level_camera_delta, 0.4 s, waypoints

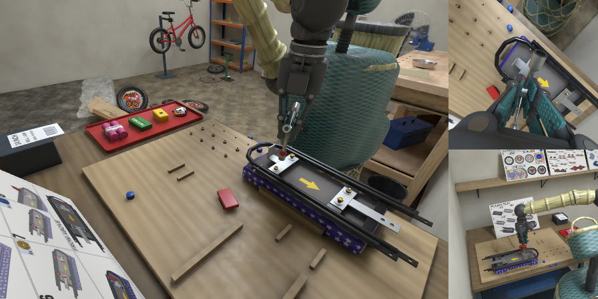R 152 240 444, -1 100 -1, 92 0 -40, 11. Camera 415, 3 56 83, 100 -5 0

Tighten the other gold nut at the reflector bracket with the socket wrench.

R515500514501404500497
